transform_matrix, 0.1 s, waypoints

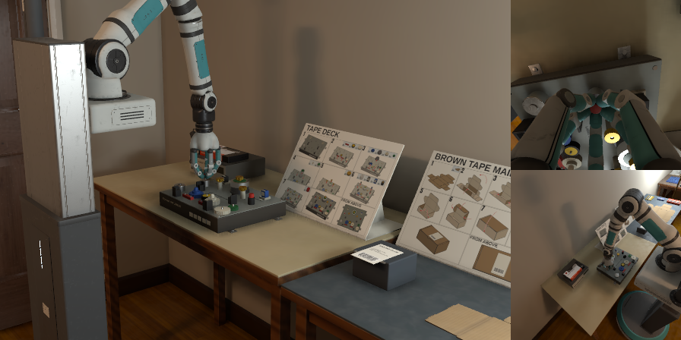R 453 80 893, 0 0 -100, 43 -90 0, 11, tips 0 -14 146, 13 -4 146, 7 11 146, -8 11 146, -13 -4 146. Base. Camera -733 -1685 1484, 60 75 -26, 78 -62 0
matrix: 0.904 0.427 0.002 0.453 0.427 -0.904 -0.003 0.080 0.000 0.003 -1.000 0.893; gripper: 0.011; thumb: 0.000 -0.014 0.146; index: 0.013 -0.004 0.146; middle: 0.007 0.011 0.146; ring: -0.008 0.011 0.146; little: -0.013 -0.004 0.146
base: 0.000 0.000 0.000

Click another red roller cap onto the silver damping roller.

matrix: 0.904 0.428 -0.007 0.453 0.428 -0.904 0.000 0.080 -0.006 -0.003 -1.000 0.900; gripper: 0.000; thumb: 0.000 -0.007 0.142; index: 0.002 -0.001 0.140; middle: 0.002 0.003 0.141; ring: -0.002 0.002 0.141; little: -0.004 -0.002 0.140
base: 0.001 0.000 0.000
